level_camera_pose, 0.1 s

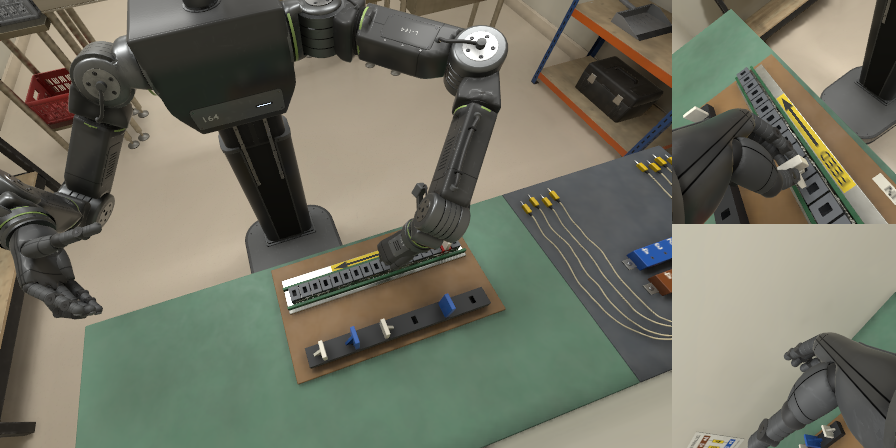R -329 354 156, 99 -8 -6, -3 32 -95, 81, tips 13 -10 103, 18 89 104, 3 90 105, -11 90 102, -24 88 86. L 101 655 314, 25 93 26, 92 -31 25, 6, tips 12 -28 104, 20 -46 105, 5 -48 105, -8 -35 47, -18 -35 43. Base. Camera 751, -5 86 51, 100 5 0
R418588289599492494497532405081t500500500i500500500m500500500r500500500l500500500 L525664329525593526592469525006t500500500i500500500m500500500r500500500l500500500 B500500500

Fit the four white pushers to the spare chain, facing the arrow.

L525665329521594528590470531000t501489496i499507498m500505498
